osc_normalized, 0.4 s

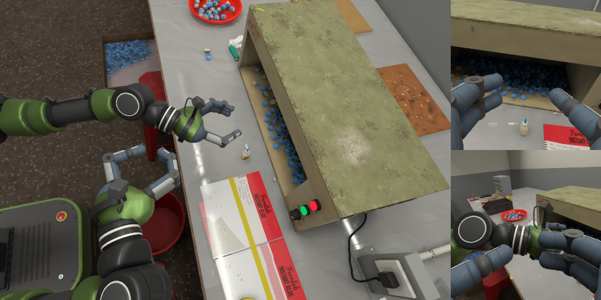R 705 -20 371, 50 86 -12, 87 -50 0, 23, tips 0 -21 129, 12 20 130, -12 20 130. L 893 72 259, 95 8 -31, 9 -100 0, 50, tips 0 34 145, 12 -33 147, -12 -33 147. Camera 745 -229 793, 19 38 -90, 96 -25 10

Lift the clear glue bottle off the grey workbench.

[-0.002, 0.002, -0.232, 0.000, 0.000, 0.000, 0.63, 0.000, 0.000, 0.000, 0.000, 0.000, 0.000, 0.000, 0.000, 0.000, 0.000, 0.003, -0.232, 0.000, 0.000, 0.000, 0.20, 0.000, 0.000, 0.000, 0.000, 0.000, 0.000, 0.000, 0.000, 0.000]
